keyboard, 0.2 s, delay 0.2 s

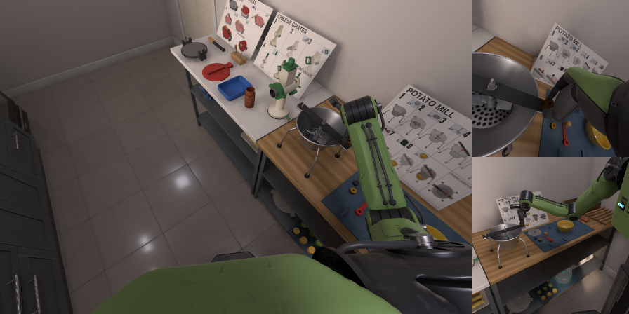R 406 559 413, 0 100 1, 93 0 36, 12, tips 14 26 124, 16 62 125, 7 44 70, -10 41 61. Base. Camera 1633, 0 85 53, 100 0 0

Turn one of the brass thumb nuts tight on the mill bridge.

> z4 thumb -11 2 0 index 10 -2 0
